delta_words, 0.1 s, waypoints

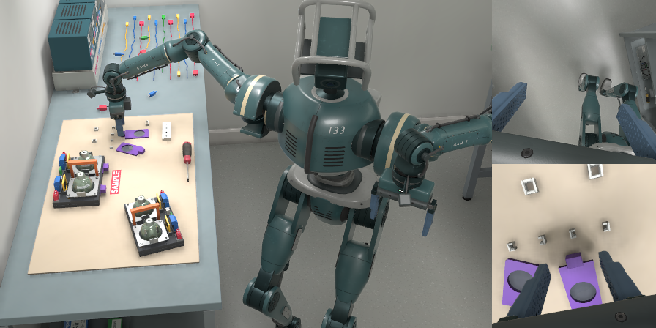R -444 1297 1880, 0 100 0, -10 0 99, 60. L 339 1015 1091, 0 100 0, -88 0 48, 110. Base. Camera 1339, 0 61 79, 100 1 0

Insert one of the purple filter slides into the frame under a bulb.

R down 3 tipaway 0 close 27 L right 0 B500500500
